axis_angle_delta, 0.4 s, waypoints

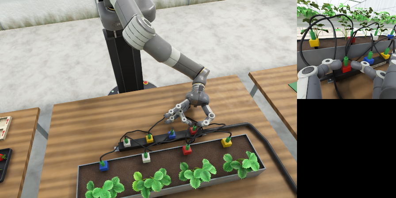R 722 152 889, 85 -49 -18, -50 -86 0, 23, tips 0 -24 157, 30 124 157, 0 22 160, -30 121 160. Base. Camera 1091 -137 1621, -61 15 -78, 30 95 -5

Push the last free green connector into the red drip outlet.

position: -4.3 2.5 4.5; rotation: 0.49 0.87 0.00 5.2; gripper: 2.2; thumb: 0.0 0.0 0.0; index: 0.0 0.0 0.0; middle: 0.0 0.0 0.0; ring: 0.0 0.4 -0.4
base: 0.0 0.0 0.0
